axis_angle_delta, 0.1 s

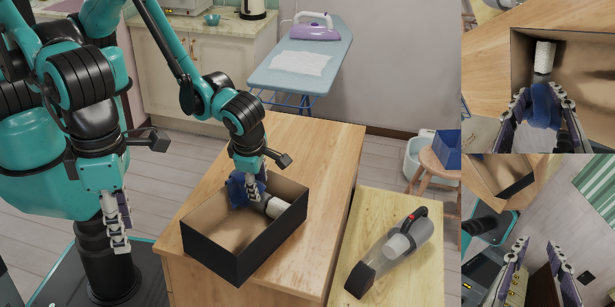R 390 -441 257, 0 1 -100, 35 -94 -1, 40. L 545 -94 88, 6 33 -94, -13 -93 -34, 46. Camera 670 -848 715, -20 80 -57, 98 22 -4

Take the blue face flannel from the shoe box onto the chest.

right position: 0.0 0.0 0.0
left position: 0.0 0.0 0.0; gripper: 3.6
